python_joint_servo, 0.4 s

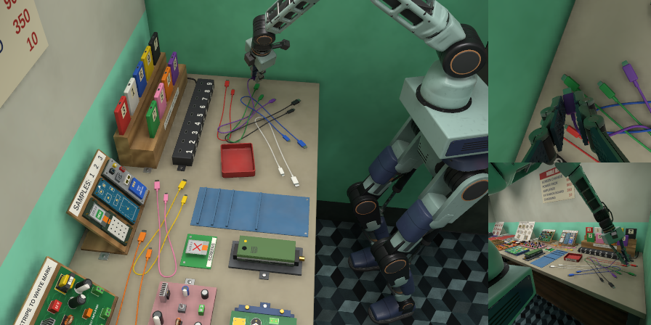R joints 14 50 -22 95 -21 28 -31, 481 -395 85, -4 -47 -88, -38 82 -43, 15. Torso joints 397. Base. Camera 774 960 1044, -13 -69 -71, -98 18 0
arm.servo_j([0.246, 0.873, -0.377, 1.651, -0.367, 0.484, -0.536])
arm.gripper.move(0.015)
torso.move(0.397)
base.move(0.000, 0.000, 0.000)

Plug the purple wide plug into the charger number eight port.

arm.servo_j([0.379, 0.815, -0.263, 1.776, -0.240, -0.025, -0.357])
arm.gripper.move(0.000)
